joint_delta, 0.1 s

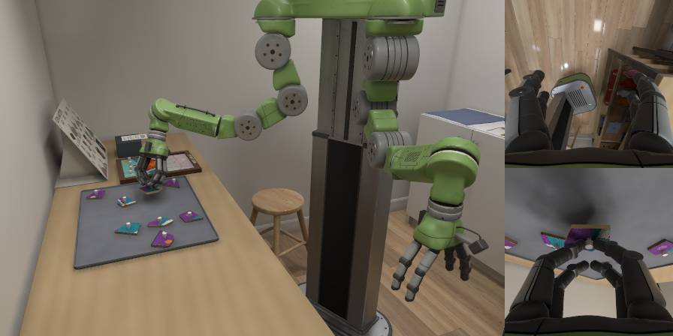R joints 51 -22 69 58 69 -117 -122, 439 -444 70, 45 21 -87, -43 90 0, 8, tips 18 -11 147, 18 13 146, -18 9 145, -18 -8 145. L joints 46 -29 81 60 123 144 -124, 336 464 97, 0 0 -100, 93 -36 0, 126, tips 18 74 147, 18 -74 147, -18 -74 147, -18 74 147. Torso joints 708. Base. Camera 1050 674 601, -66 -66 -37, -71 71 -1

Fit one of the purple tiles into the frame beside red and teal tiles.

R505496505503499500508492t500504499i500495498m500500499r500500500 L500500500500500500500500 B500500500
